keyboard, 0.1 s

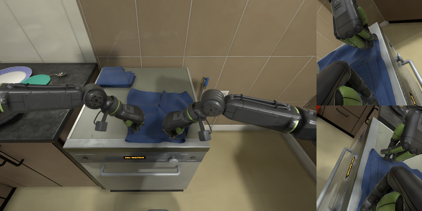R 54 489 296, 1 100 -1, -98 1 19, 0, tips 9 55 117, 20 32 117, 6 45 69, -10 40 60, -21 40 54. L -89 484 324, 0 100 -1, -98 0 -22, 0, tips 9 -55 118, 20 -33 118, 6 -45 65, -10 -42 57, -22 -42 52. Base. Head 0 46. Camera 530, 0 72 69, 100 0 0

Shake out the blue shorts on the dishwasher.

R> a1 thumb 0 -1 0 L> d1 f1 e1
